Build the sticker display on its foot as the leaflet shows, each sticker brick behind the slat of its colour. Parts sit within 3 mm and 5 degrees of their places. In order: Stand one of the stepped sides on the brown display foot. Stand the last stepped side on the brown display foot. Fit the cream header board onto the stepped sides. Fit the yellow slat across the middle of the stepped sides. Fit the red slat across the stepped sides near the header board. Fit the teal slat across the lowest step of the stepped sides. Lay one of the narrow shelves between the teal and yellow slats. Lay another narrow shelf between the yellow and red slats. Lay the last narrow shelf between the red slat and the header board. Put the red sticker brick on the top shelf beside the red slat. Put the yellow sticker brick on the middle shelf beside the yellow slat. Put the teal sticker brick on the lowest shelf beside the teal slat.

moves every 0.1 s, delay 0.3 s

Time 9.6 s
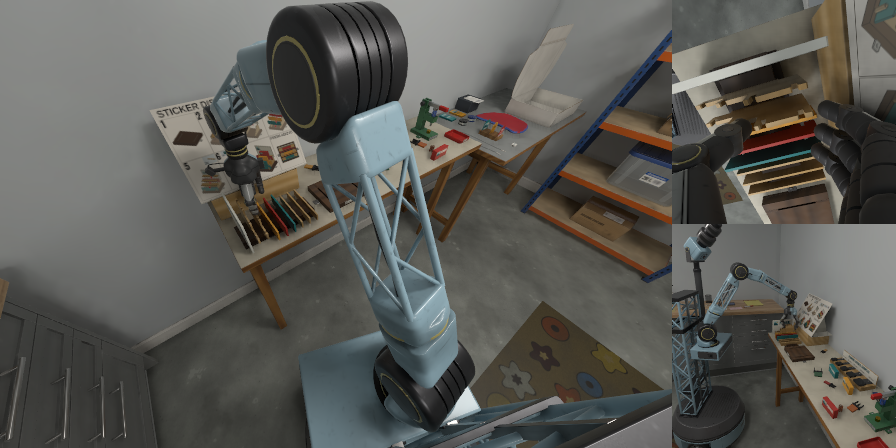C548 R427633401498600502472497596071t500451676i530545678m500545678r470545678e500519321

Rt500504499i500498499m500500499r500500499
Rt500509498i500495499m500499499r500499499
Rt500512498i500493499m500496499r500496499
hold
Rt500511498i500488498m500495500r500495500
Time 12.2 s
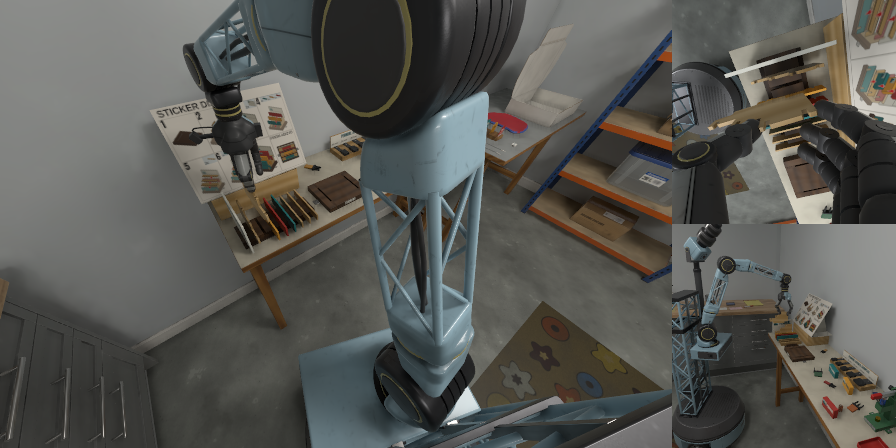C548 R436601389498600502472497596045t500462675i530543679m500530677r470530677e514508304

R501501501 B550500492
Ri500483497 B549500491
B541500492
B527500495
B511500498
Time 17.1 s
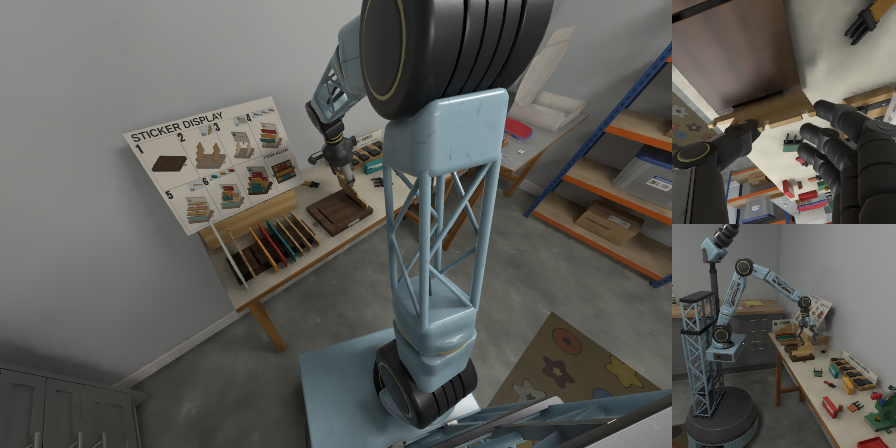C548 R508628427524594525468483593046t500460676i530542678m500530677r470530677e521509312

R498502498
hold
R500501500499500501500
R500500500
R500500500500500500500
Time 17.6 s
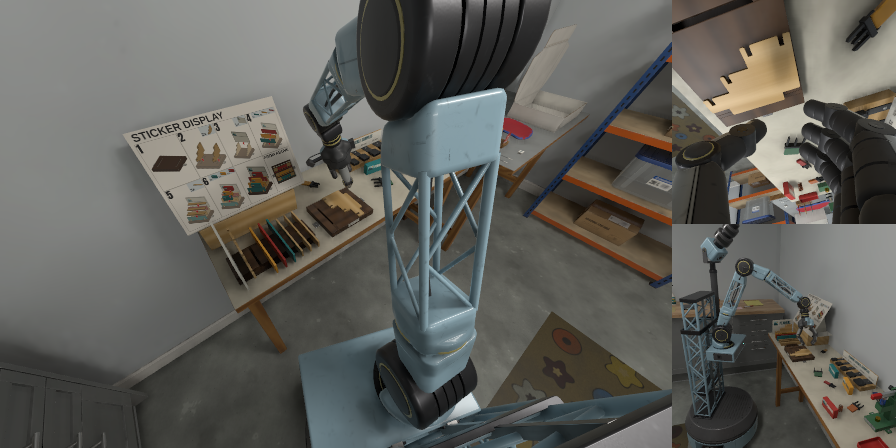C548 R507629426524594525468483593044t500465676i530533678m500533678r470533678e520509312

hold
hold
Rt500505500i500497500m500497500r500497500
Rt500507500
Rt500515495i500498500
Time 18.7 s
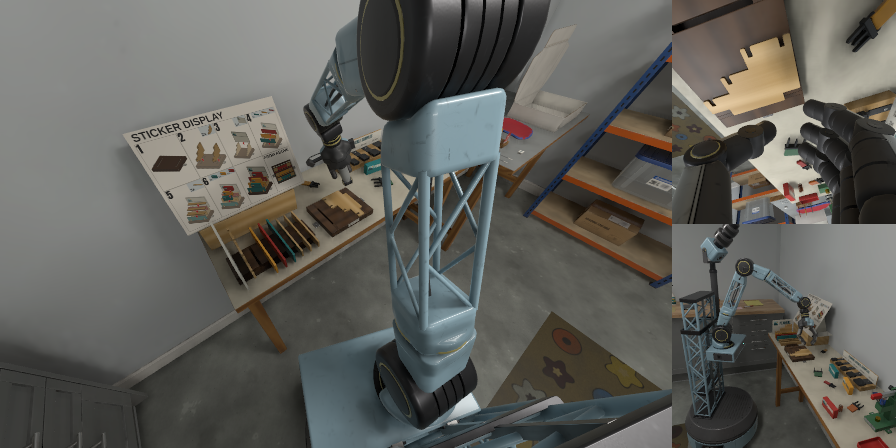C548 R507629426524594525468483593025t500482671i530531678m500530678r470530678e520510312

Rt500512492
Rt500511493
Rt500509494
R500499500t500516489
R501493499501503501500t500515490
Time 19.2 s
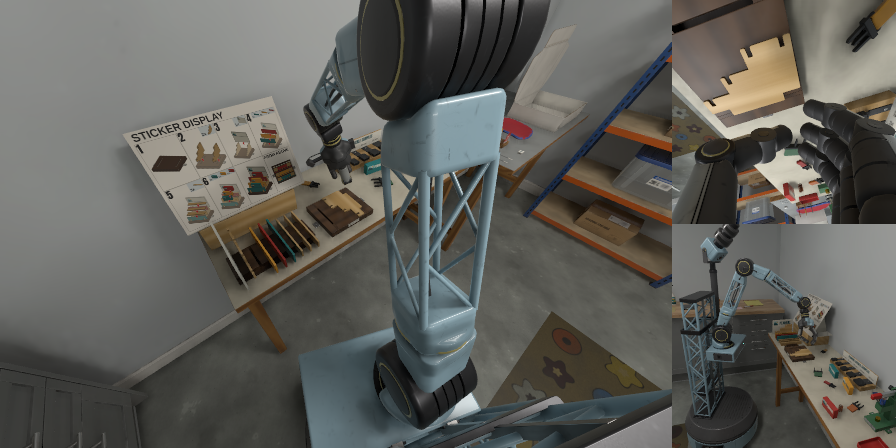C548 R507629426524594525468483593006t500501661i530531678m500530678r470530678e520510312

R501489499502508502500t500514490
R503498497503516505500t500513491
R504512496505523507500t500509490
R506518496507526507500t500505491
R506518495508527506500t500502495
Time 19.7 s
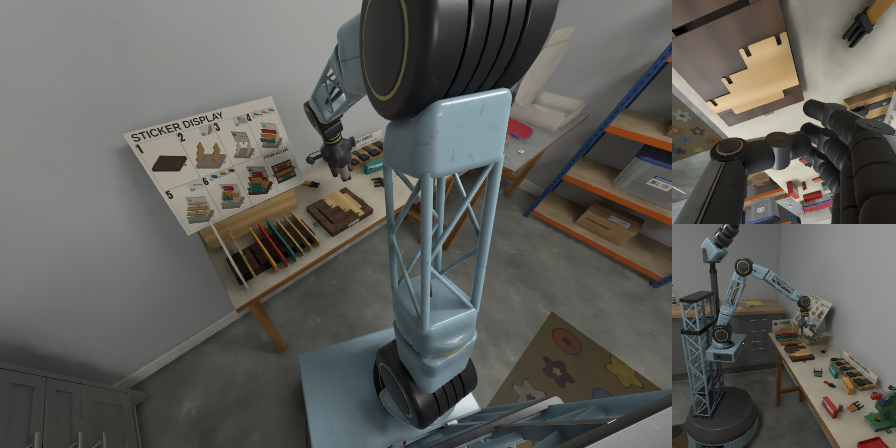C548 R507626426523594525477481595000t500521646i530531678m500530678r470530678e521509311

R505518495509528506500t500500496
R505519494509528505500t500500496
R505518494510527503500t500500496
R505518495510527502500t500500495
R504517495510526501500t500500497
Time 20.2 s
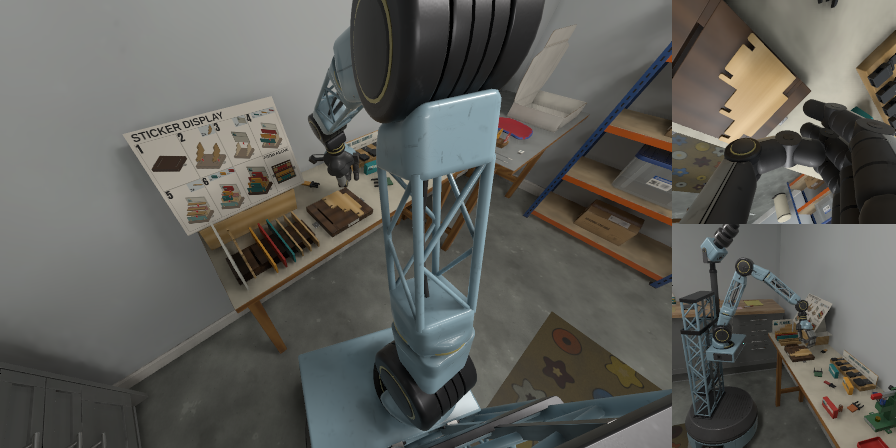C548 R510636423524593526529467590000t500527637i530531678m500530678r470530678e517510311

R503516495509524500500t500500499
R502515496507518500500t500501500e486506506
R502515498505512499500t500500497e493505509
R502510499503506499500
hold
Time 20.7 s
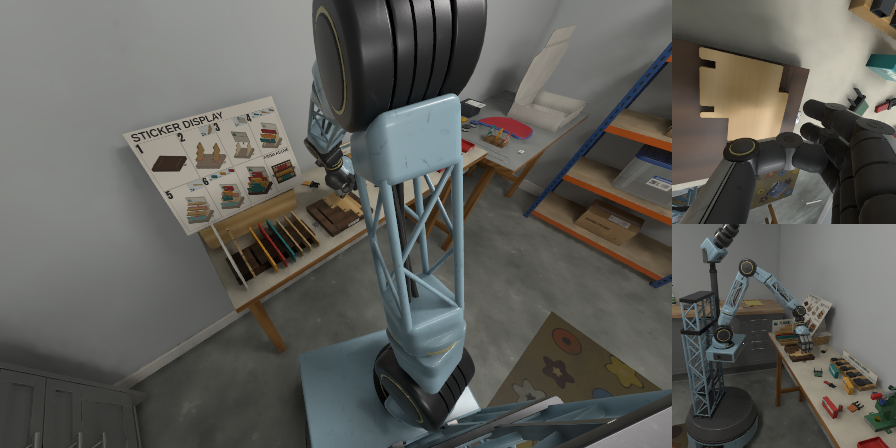C548 R512645421535589528566455560000t500526632i530531678m500530678r470530678e508513313

hold
hold
R500505500t500500501
R500509500
R500509500t500500502
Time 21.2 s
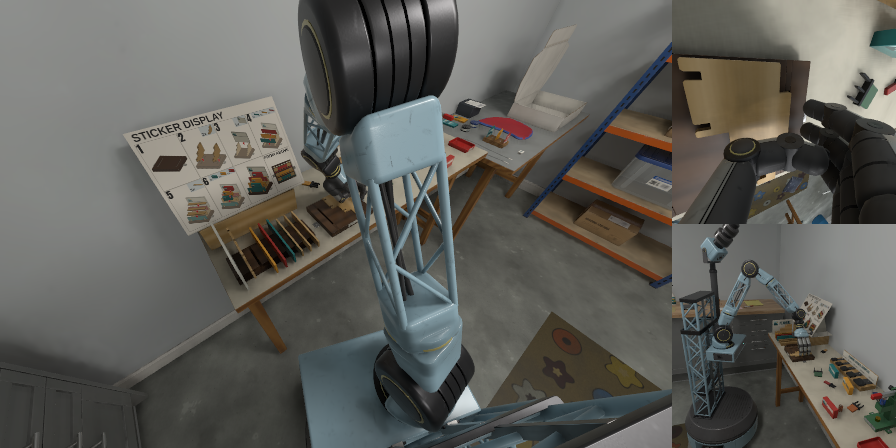C548 R513649420538588529570453553000t500527629i530531678m500530678r470530678e507513315

R500505499t500500502
R496502495t500500503
R493501491t500500503
R491500489
R491499490t500500498e505497496
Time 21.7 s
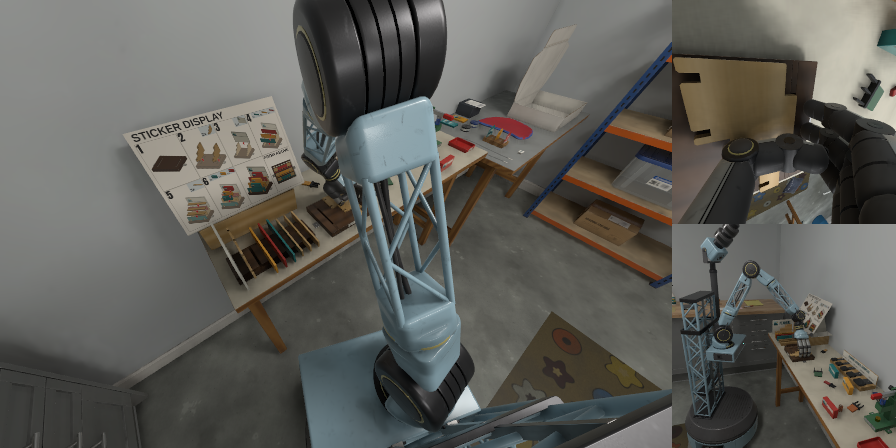C548 R513652420538588529570453553000t500527631i530531678m500530678r470530678e505514316

R491499491e508497498
R492500490e506498497
R491500489t500500499e502498496
R490500489
R491500490t500500501
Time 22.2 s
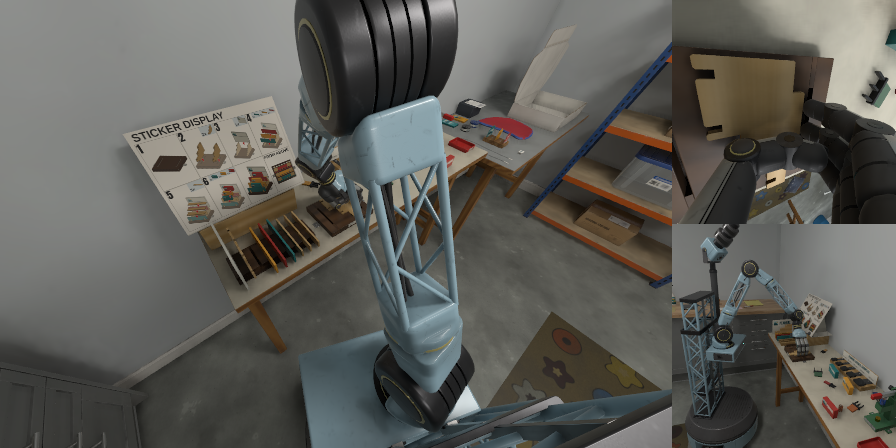C548 R508652415538588529570452553000t500527631i530531678m500530678r470530678e507513313

R491500490t500500502
R491500490t500500502i500499500e505498498
R491500490e507498499
R492500490t500500498
R491500489
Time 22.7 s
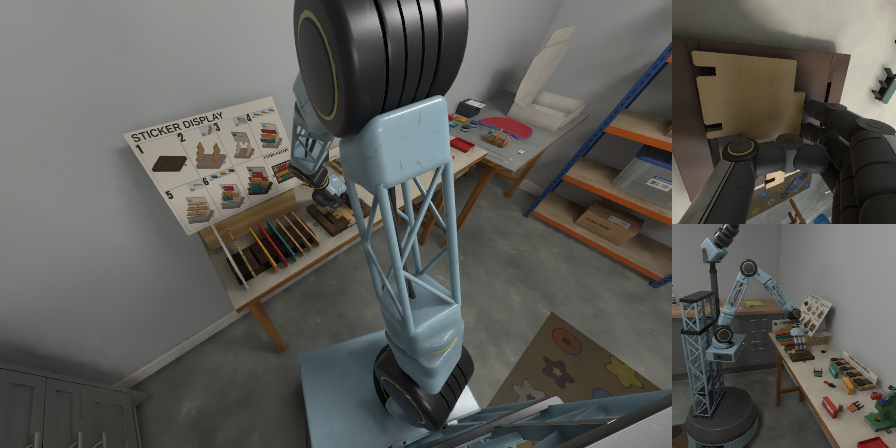C548 R503652409538588529570452553000t500527631i530531678m500530678r470530678e507512311

R490500490
R490500490e502499498
R491500490t500500501
R493499491
R495496495t500500502i500500501
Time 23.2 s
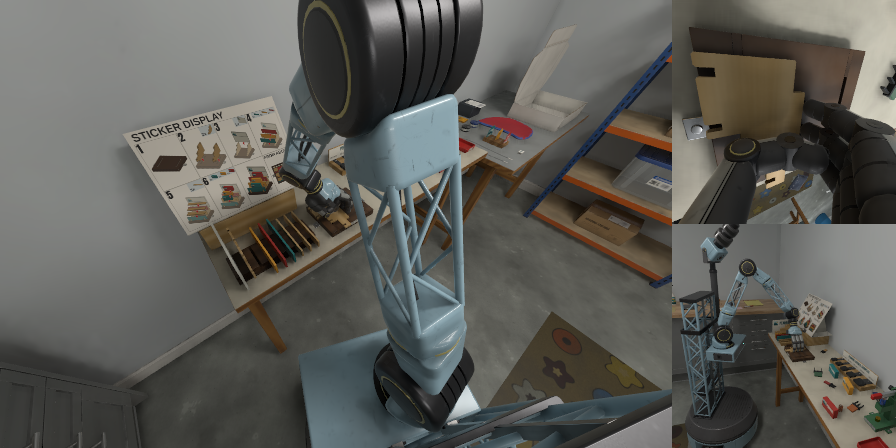C548 R498652403538588529570453553000t500527630i530531678m500530678r470530678e508511309

R500491500t500500502
R502481502t500500502
R502473502i500500499
R501480501t500500498i500500499
R500494500499500500500
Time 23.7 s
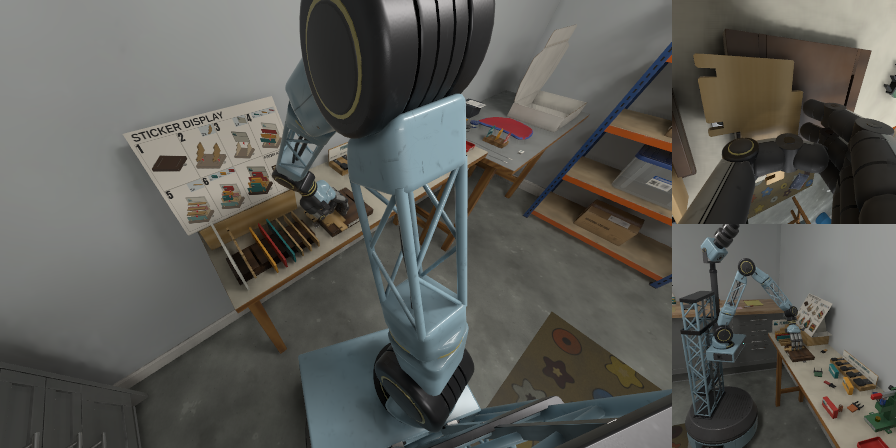C548 R495649401538588529570453553000t500527631i530531679m500530678r470530678e511509306

hold
R500500500
R501498500t500490518i500489500m500489500r500489500
R499490500499499500500t500453543i500493500m500493500r500493500
R497483500497496499500t500448542i500498500m500498500r500498500
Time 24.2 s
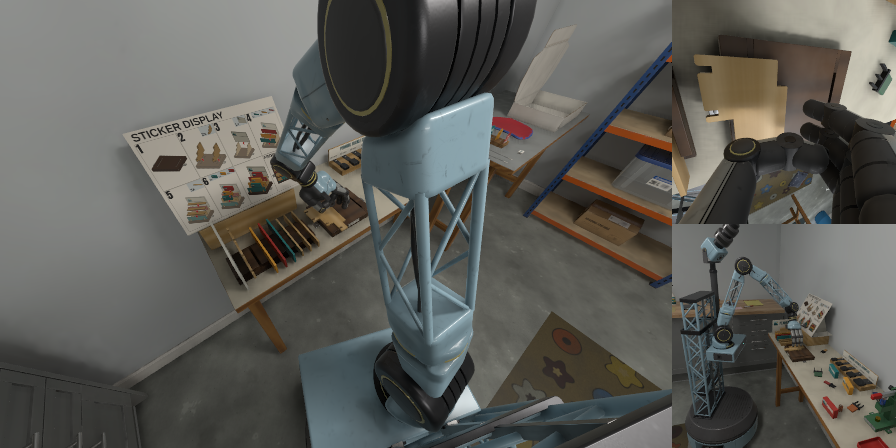C548 R495642401537588528570453553000t500527630i530531678m500530678r470530678e513508304

R494486500494489497500t500452528i500506500m500506500r500506500
R489495500490482495500t500470510i500510500m500510500r500510500
R487500500488479493500t500480503i500511500m500511500r500511500
R486500500488477491500t500485500i500511500m500512500r500512500
R486499500488477490500t500485500i500511500m500512500r500512500
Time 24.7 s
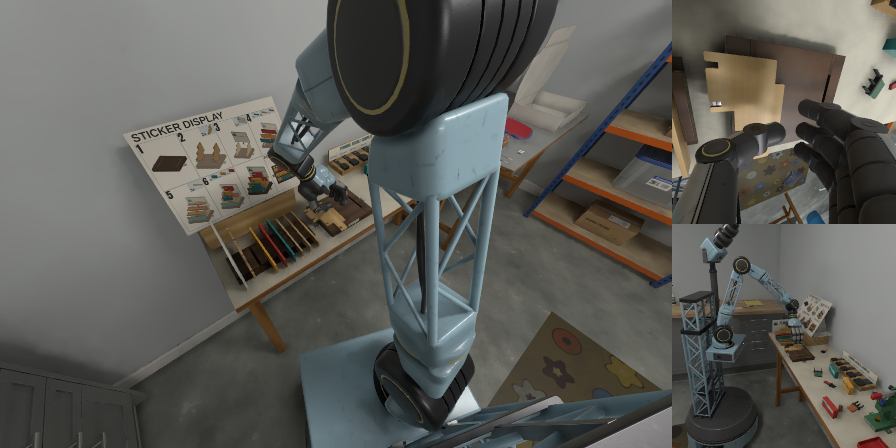C548 R493637401537589527562455564026t500478674i530528678m500527678r470527678e514508303

R485499499489477489500t500485500i500512500m500512500r500512500
R486500499491477488500t500486500i500512500m500512500r500512500
R485500499493477487500t500490500i500509500
R485500498494477486500
R486501498496477486500e491504504
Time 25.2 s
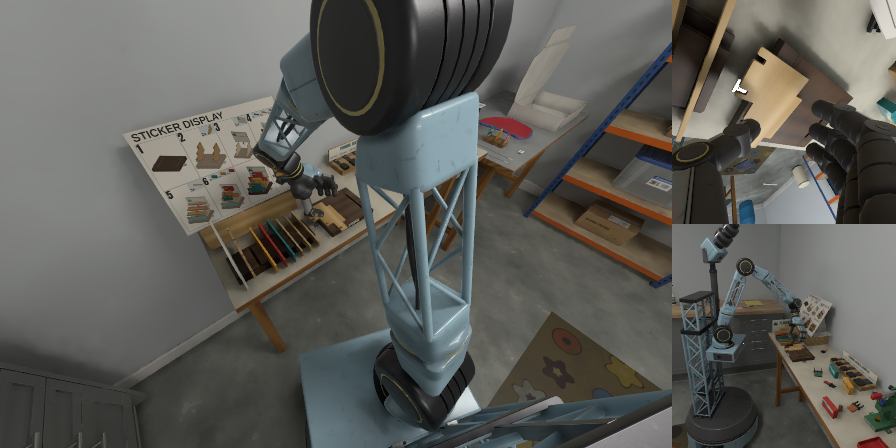C548 R486637400542587524520465592067t500455676i530545678m500545678r470545678e510510307

R487500498498478487500e493503502
R489501498499480488500e494502503
R491507498499487491500e494504506
R497513499500494496500
R500510501
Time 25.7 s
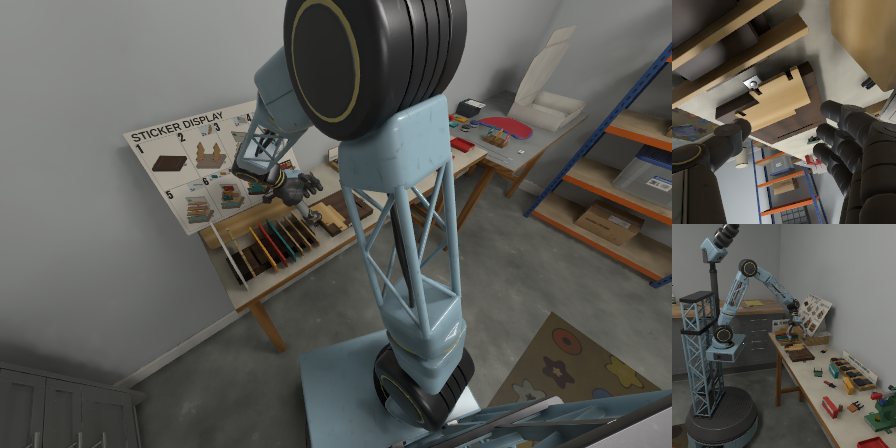C548 R478637400551578537472474592081t500447676i530551678m500551678r470551678e505512309

R500503500
R500500500500500500500
hold
R500501500
R500509500
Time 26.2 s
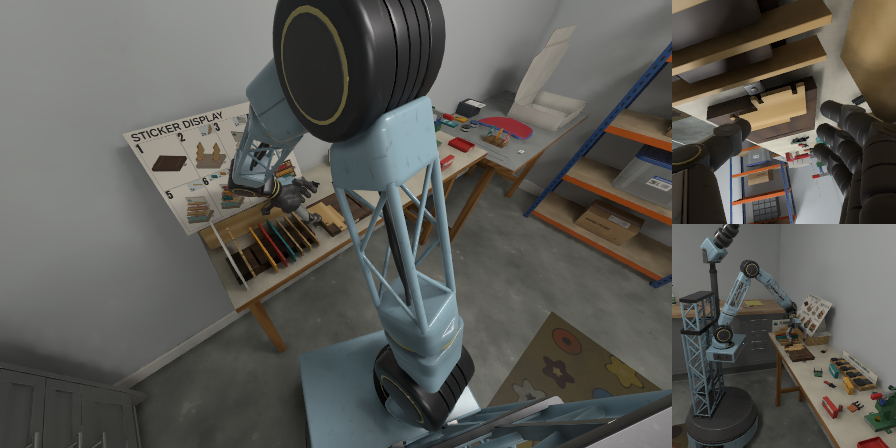C548 R477640400552575542462476589081t500447676i530551678m500551678r470551678e503513311

R499518500500501499500
R499520500
R499517500
R501509499
R500503500
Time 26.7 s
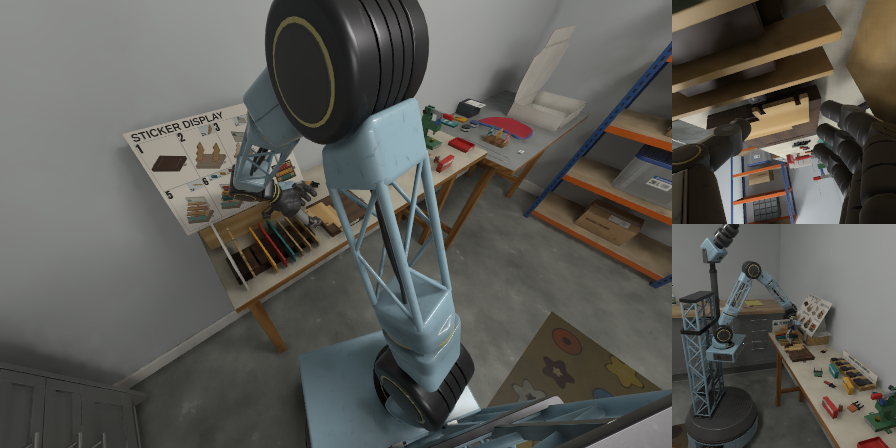C548 R476646400553574541462477590081t500447676i530551678m500551678r470551678e500515314

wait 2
Rt500503500i500496500m500497500r500496500
Rt500507500i500493500m500493500r500493500
Rt500510500i500490500m500490500r500490500
Rt500512500i500501500m500488500r500489500
R501500499t500512500i500501500m500488500r500488500
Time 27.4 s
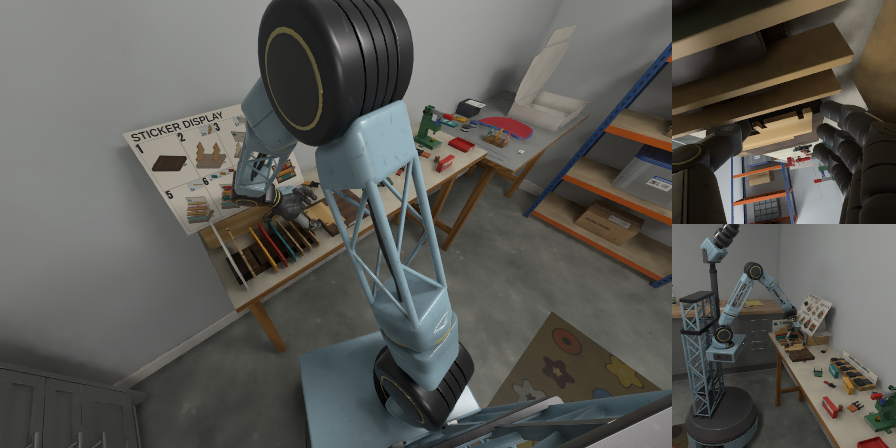C548 R476649400553574542462477590079t500448676i530550678m500550678r470550678e498516315

Rt500501500i500498500m500501500r500501500
Rt500502499i500495500m500503500r500502500
Rt500506498i500492499m500501499r500501499
Rt500508498i500492499r500498499
Ri500492499
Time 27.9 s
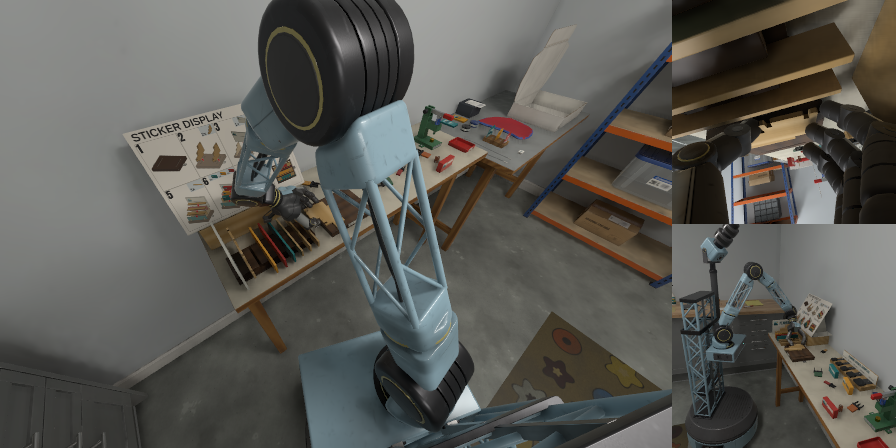C548 R476649400553574542462477590056t500459676i530551678m500539678r470538678e499516315

hold
hold
R501491500t500503499
R501482500
R501478500t500509498i500487499m500493499r500493499
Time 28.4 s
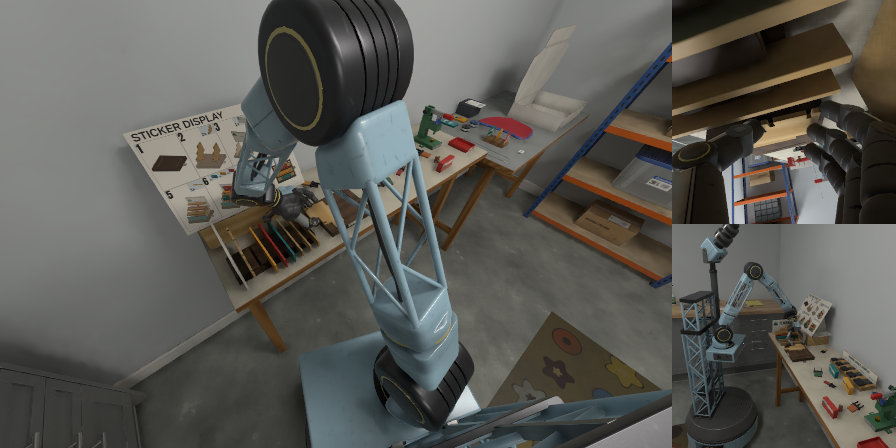C548 R476649400553574541463477590051t500464675i530550678m500538677r470538677e499516315

R500482500i500488499
R499489501m500494500r500494500
Rt500510498i500488499m500496500r500496500
R500500500i500487499
Rt500510498i500486499m500498500r500498500
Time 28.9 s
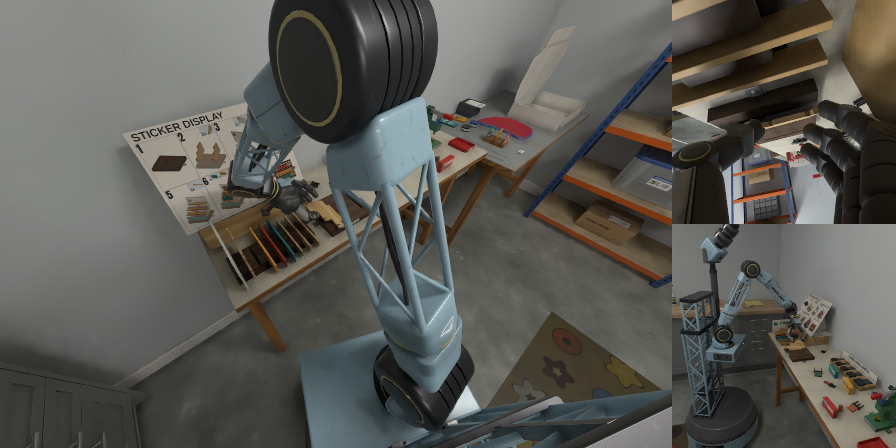C548 R476640400553574542462477590044t500465675i530547678m500532677r470532677e502513311

Rt500510498m500498500r500498500
hold
R502494502498500502500
R506482506496500506500t500510498i500484498m500499500r500499500
R511474510493500510500
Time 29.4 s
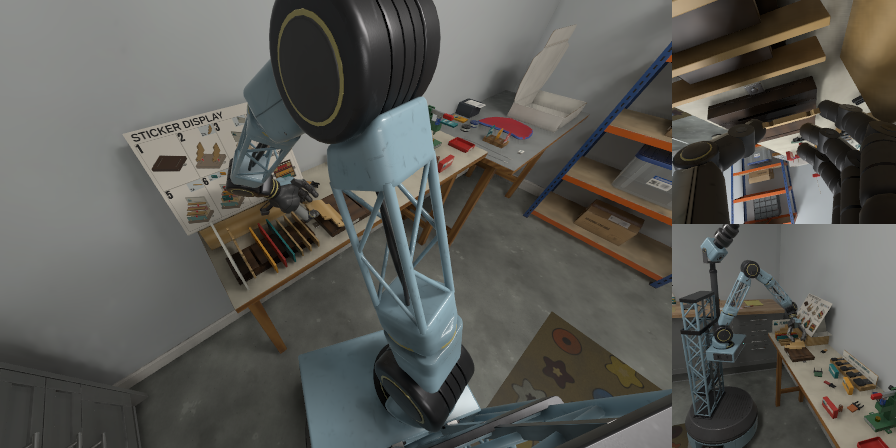C548 R476640400553574541462477590040t500466675i530548678m500529677r470529677e502513311

R515473513491500512500
R516478517489500514500
R518482518489500515500
R518484518490500514500
R516486515491500512500
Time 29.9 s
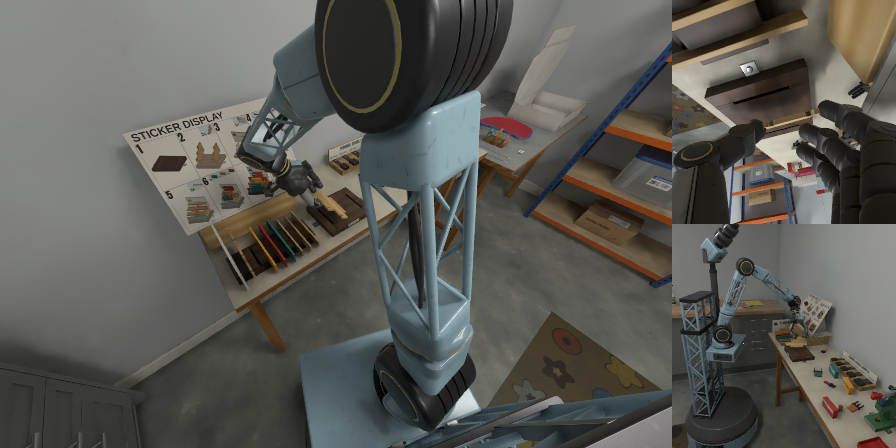C548 R482629405538587530466483592039t500466675i530548678m500528677r470528677e515509307

R511491510494500508500
R505496505497501504500
hold
hold
hold
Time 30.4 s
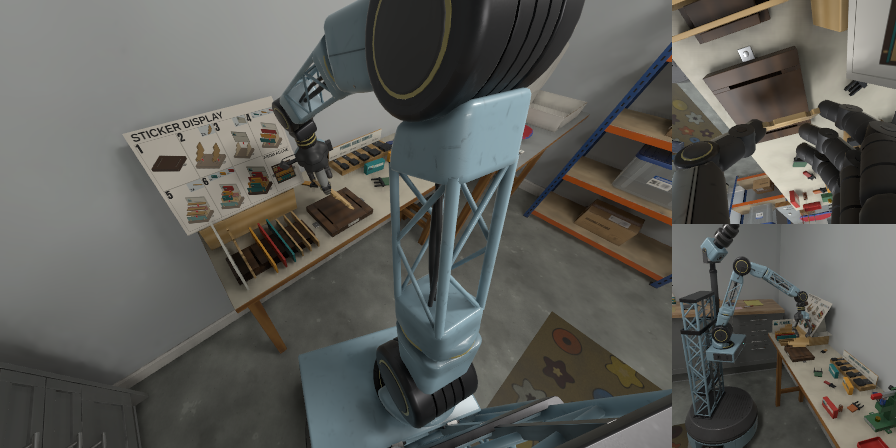C548 R488623411521596518468489594039t500466675i530548678m500528677r470528677e523508307

R509501506495500507500
R518501513490500515500
R525501518488500519500e513504518
R525501518487500520500e510507523
R524502519486499521500e513511531
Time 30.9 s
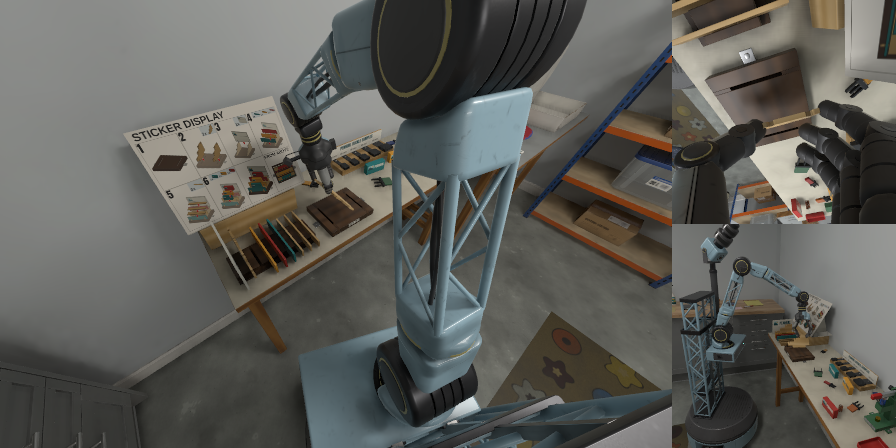C548 R492624414511599511470493595039t500466675i530548678m500528677r470528677e526508310

R527503520486500522500
R528503520486500523500
R527503520485500524500
R528504521484500524500
R528505521485500524500
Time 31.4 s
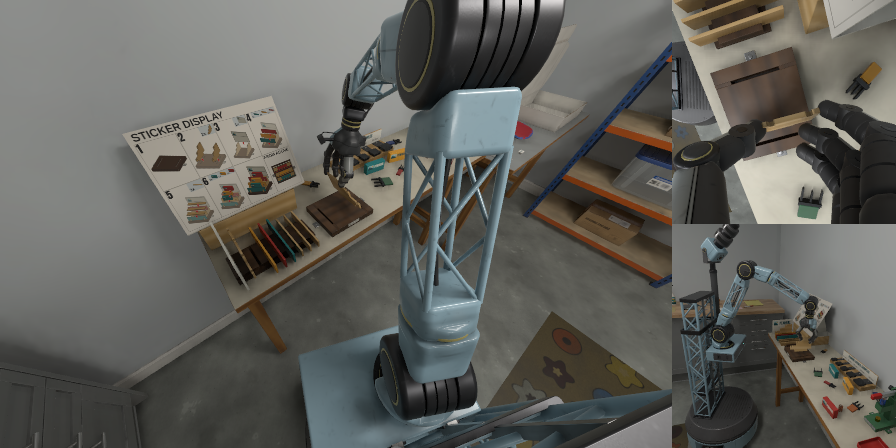C548 R504625423473595486469505595039t500466675i530548678m500528677r470528677e534515327

R527505519485500523500
R521507514488500518500
R512511509493500511500
R504508503497500505500
hold
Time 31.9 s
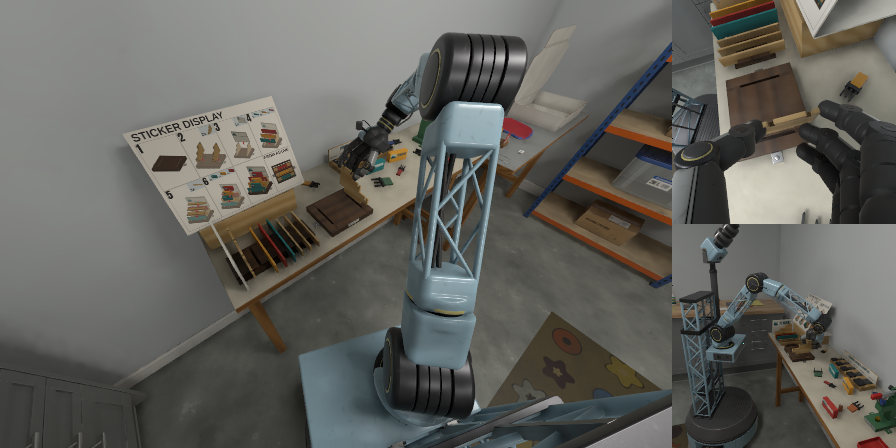C548 R517627432439571464464516592039t500466675i530548678m500528677r470528677e551532352

hold
R500500499
hold
R500502500498500502500
R501504501496500505500
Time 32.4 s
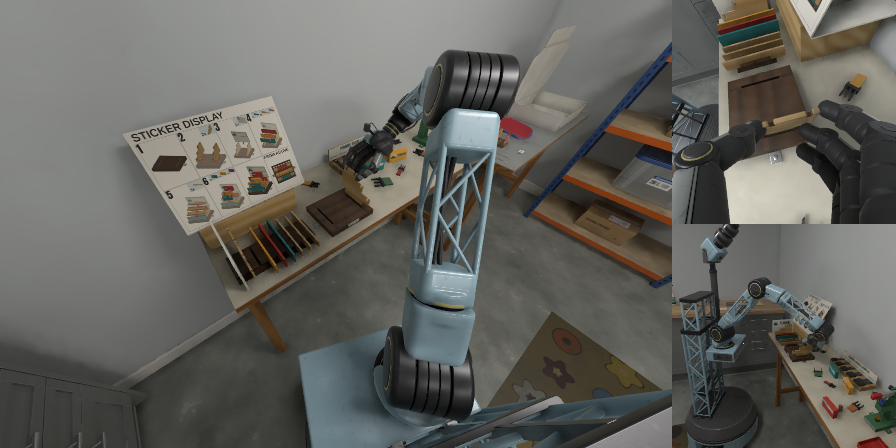C548 R519629433436567462463517591039t500466675i530548678m500528677r470528677e554535355

R502506502495499506500
R502506501496499504500
R502505501498500502500
R503504502
R503503503
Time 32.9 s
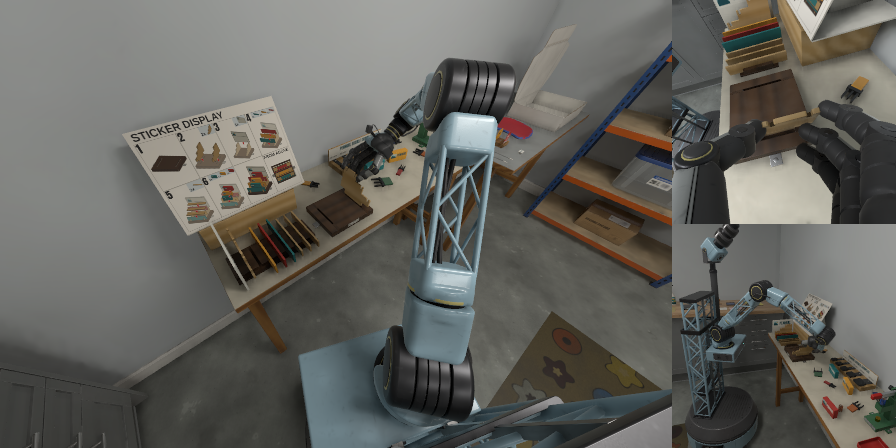C548 R519631434433560458461519590039t500466675i530548678m500528677r470528677e556540360

R503502503
R503502502
R503502501
R501501500501500499500
R498500499502500497500
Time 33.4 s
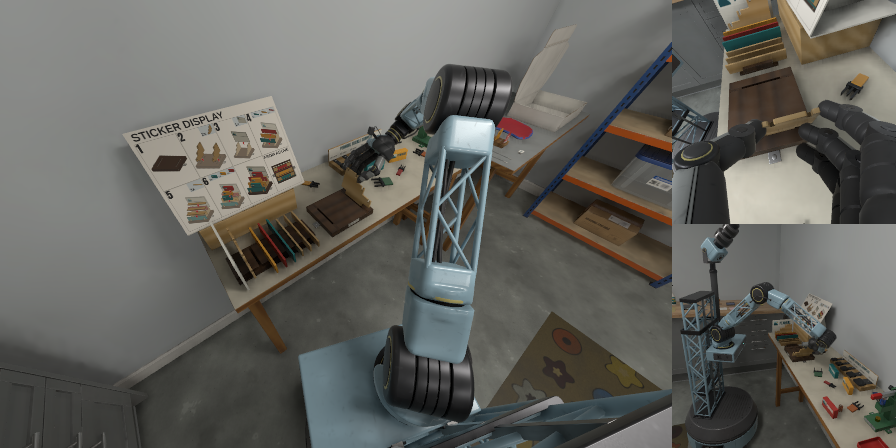C548 R521633435432560458461520590039t500466675i530548678m500528677r470528677e557541361

R496499497503500495500
R495499496504500494500
R495499496505500494500
R495500496504499495500
R495501496504499495500
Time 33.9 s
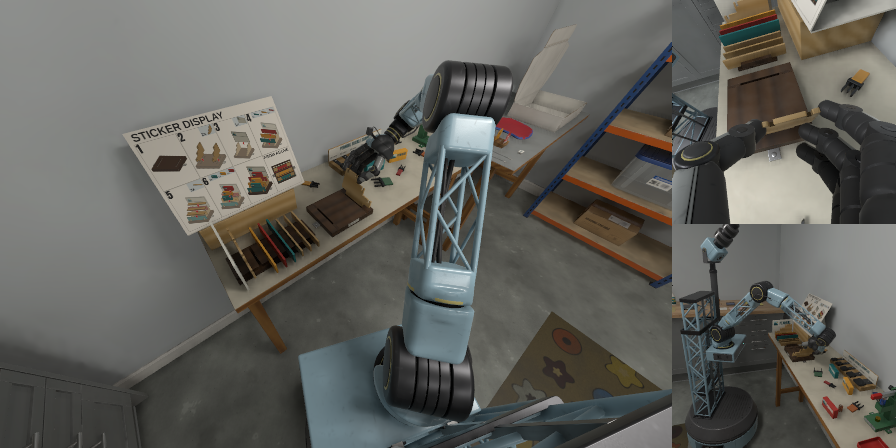C548 R520632435436565460462518591039t500466675i530548678m500528677r470528677e555538358

R494502496504500494500
R500500500500500500500
R502501502499500501500
hold
hold
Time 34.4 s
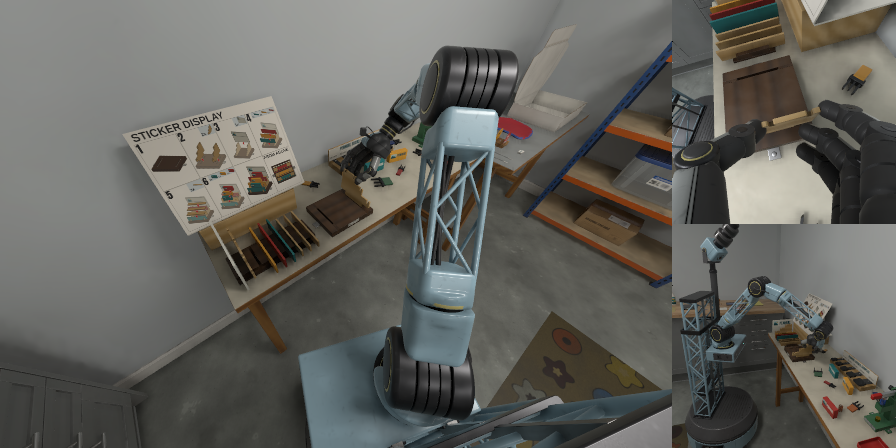C548 R518632433440572464463515592039t500466675i530548678m500528677r470528677e552534355

hold
hold
hold
R500498499501500499500
R501496500500500500500
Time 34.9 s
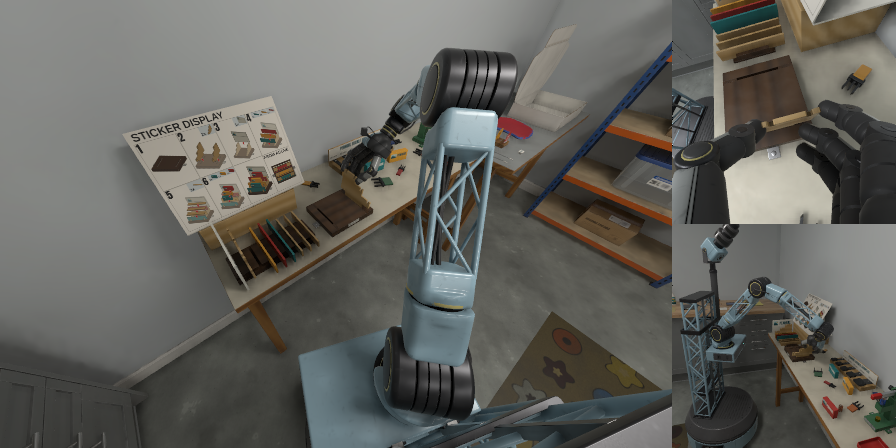C548 R518632433440571463463516592039t500466675i530548678m500528677r470528677e552534355

R501495500497500504500
R502498501494500508500
R501500501495501507500
hold
hold
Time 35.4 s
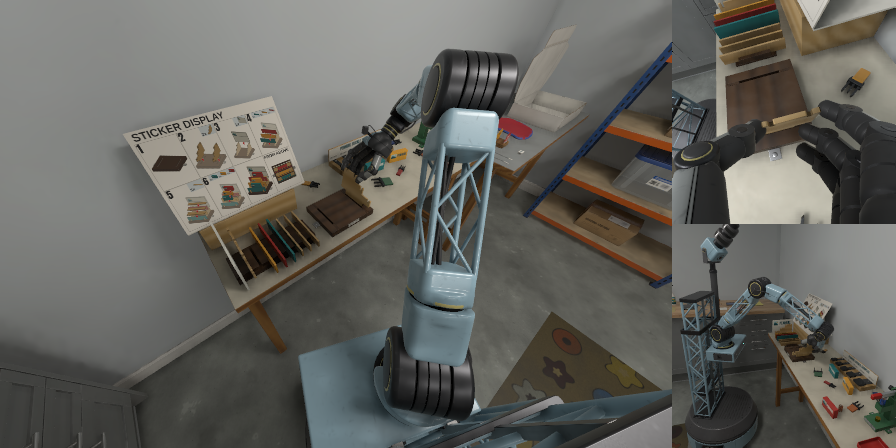C548 R519631433437567461462517591039t500466675i530548678m500528677r470528677e554536356

hold
R501500500
R501500500498500502500
R501501500496499504500
R501504501
R501505501499500501500
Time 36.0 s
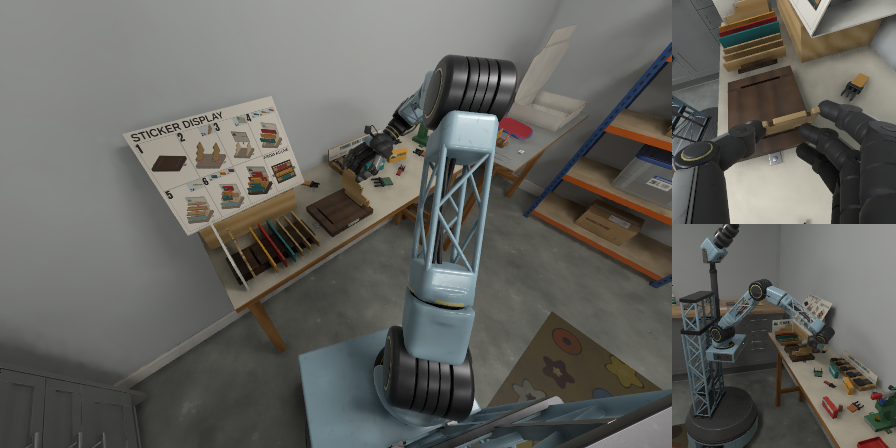C548 R519631434434564460462518591039t500466675i530548678m500528677r470528677e555538358

R502503502
R504502503
R504502503
R503502502
R502502501501500499500
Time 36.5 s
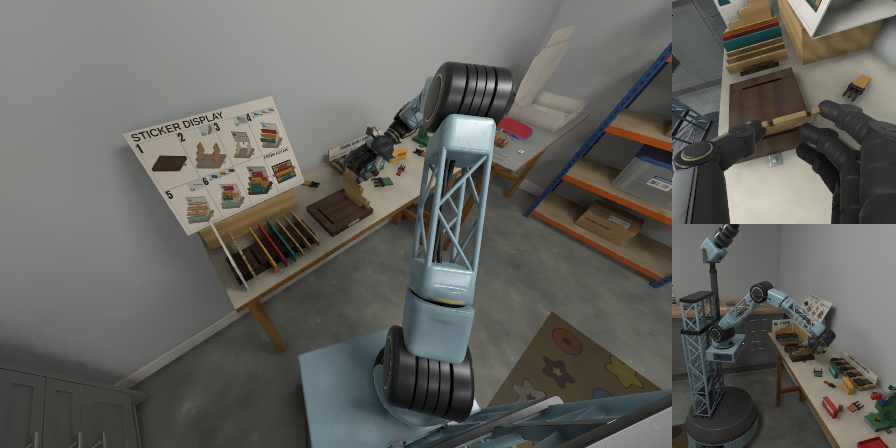C548 R520632434433561458461520590039t500466675i530548678m500528677r470528677e557541361

R500501500501500498500
R497500498502500497500
R496500497504500496500
R495499496505500495500
R495500496504500494500
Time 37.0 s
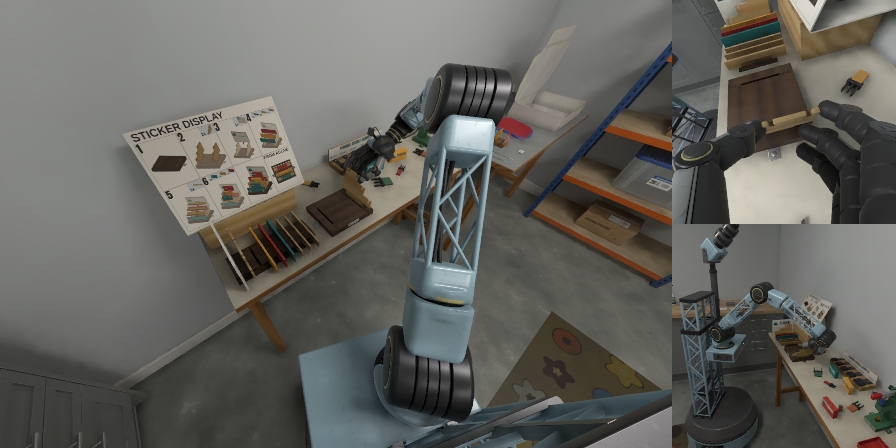C548 R521633435434562458462519590039t500466675i530548678m500528677r470528677e556540360

R495501496504500494500
R494501496504500494500
R501501501499500501500
hold
hold
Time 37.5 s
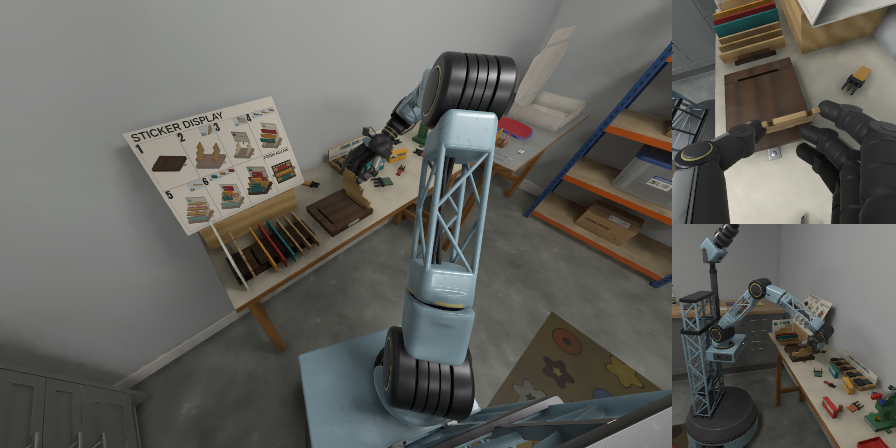C548 R518632433440571463463516592039t500466675i530548678m500528677r470528677e552534354

hold
hold
hold
R500498500
R500497500499500501500
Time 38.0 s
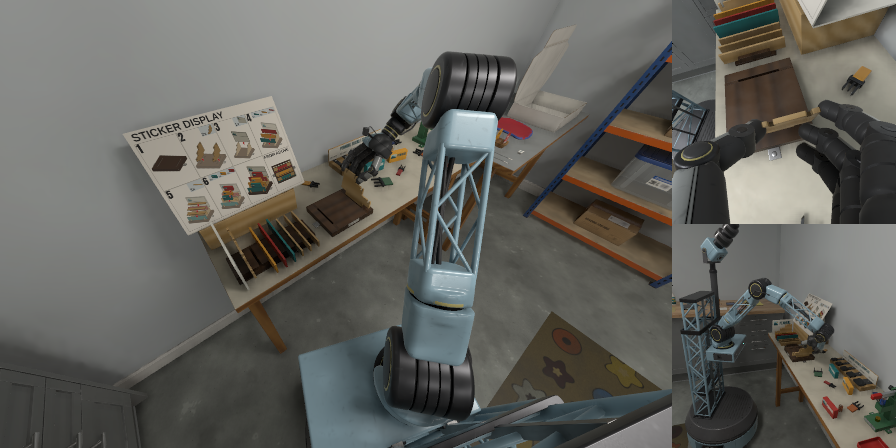C548 R519632434438569462463517591039t500466675i530548678m500528677r470528677e553536356

R500496500497500504500
R499497500496500507500
R499499499497500505500
R500499499
hold
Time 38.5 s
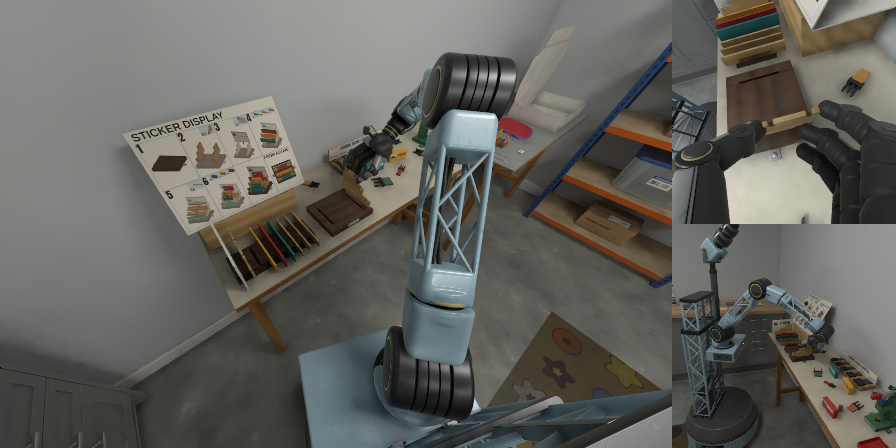C548 R519631434436566460462518591039t500466675i530548678m500528677r470528677e555537358

hold
R500500500499500501500
R500500500499500502500
R501501500498500502500
R501503501
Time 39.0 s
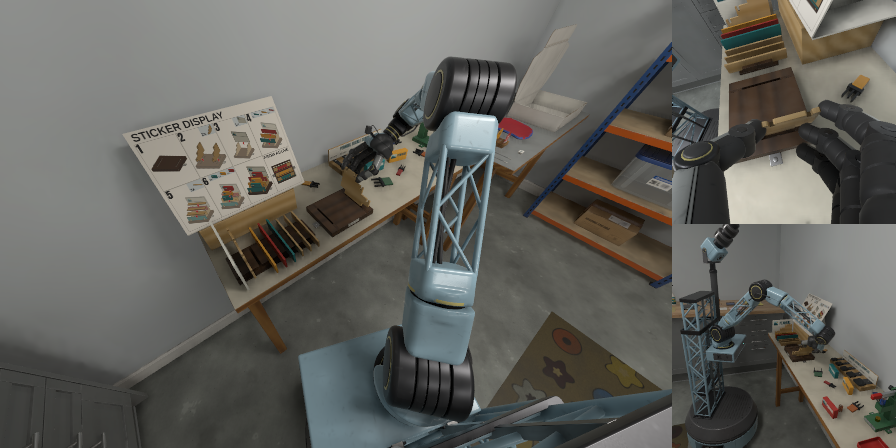C548 R519631434434563459461518590039t500466675i530548678m500528677r470528677e556538358

R501504502
R502503502
R504502502
R504502503
R503502503
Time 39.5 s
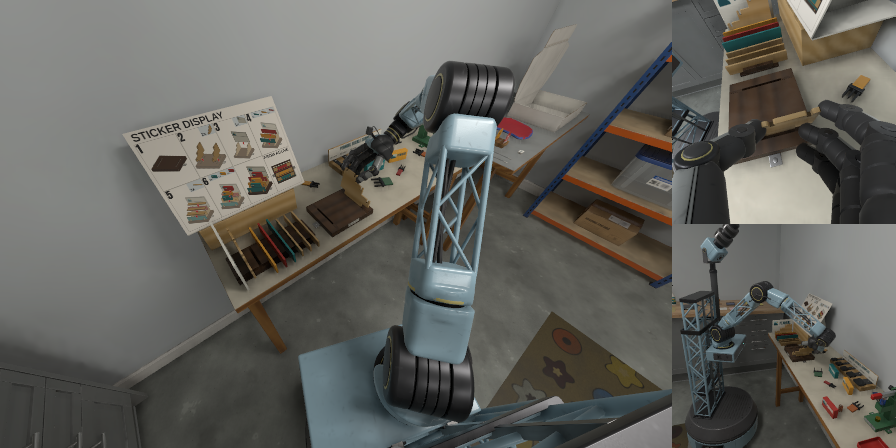C548 R519632434433560458461519590039t500466675i530548678m500528677r470528677e557540360

R502502501
R500501499501500498500
R498500498503500496500
R495499497504500495500
R495499496504500495500
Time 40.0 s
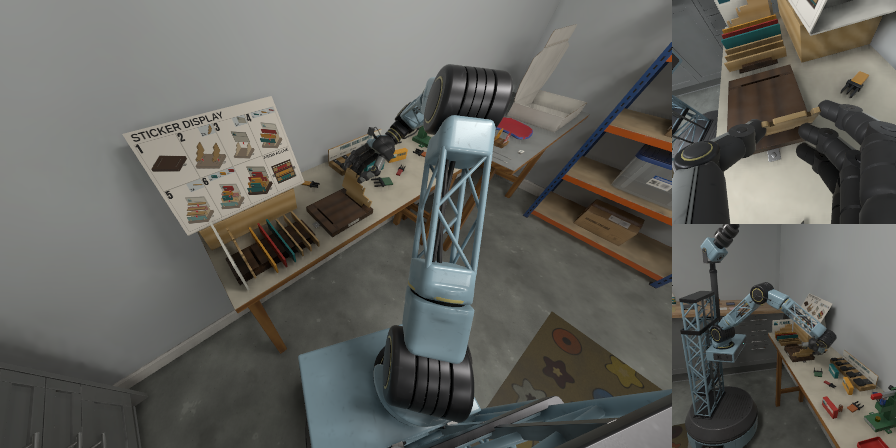C548 R521633435433561458461519590039t500466675i530548678m500528677r470528677e557541361

R495499496504500495500
R495500496504500495500
R495501496504500494500
R495502496504500494500
R502501502499500502500
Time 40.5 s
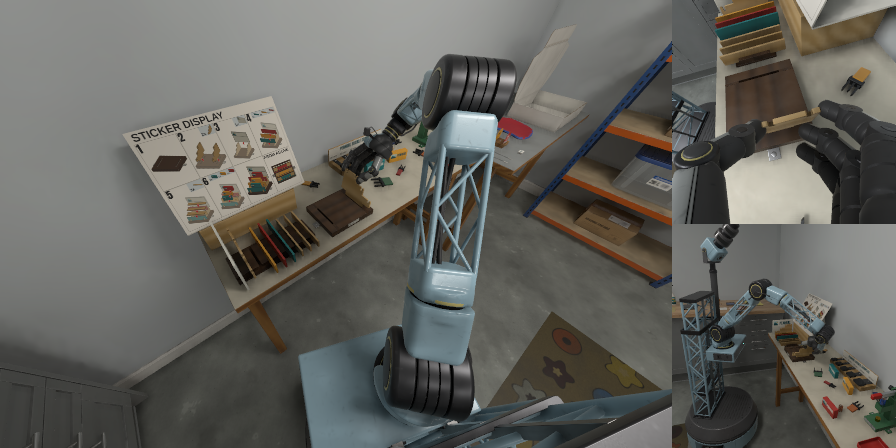C548 R519632434438569462463516591039t500466675i530548678m500528677r470528677e553535356

hold
R503502503
hold
hold
hold
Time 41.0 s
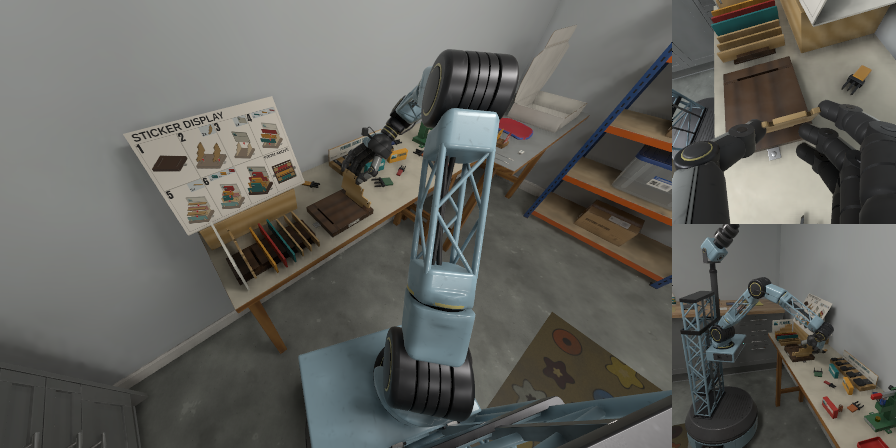C548 R518632434439570463463516591039t500466675i530548678m500528677r470528677e552535355

R500498500
R500496500499500501500
R502496500496500505500
R502498501494500509500
R501501502495500507500
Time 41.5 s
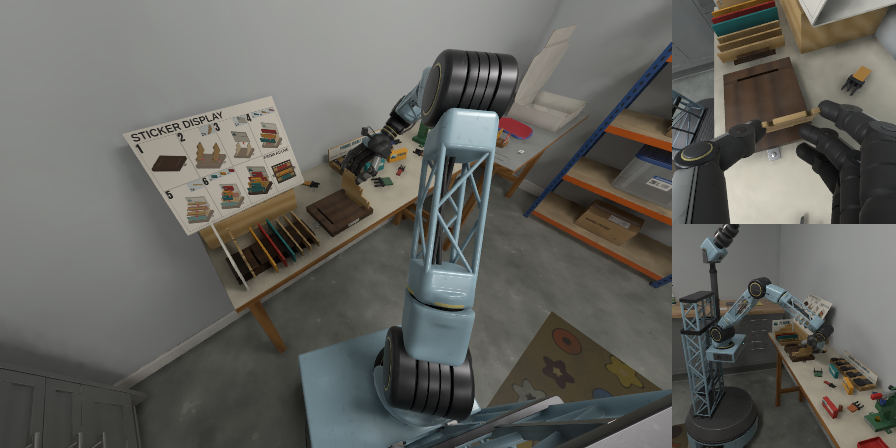C548 R518632434439570463463516591039t500466675i530548678m500528677r470528677e553535355

R500500501
hold
hold
hold
hold
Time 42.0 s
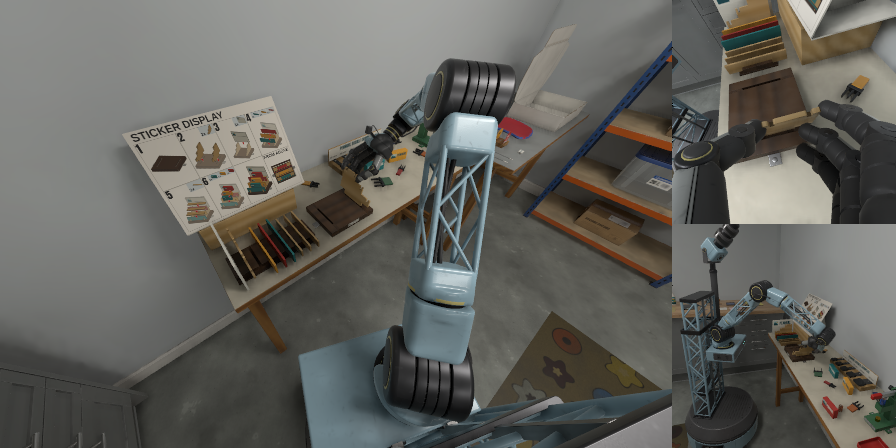C548 R519631434433562459461519590039t500466675i530548678m500528677r470528677e556539359

R499500499
hold
hold
hold
hold
R500501500498500501500
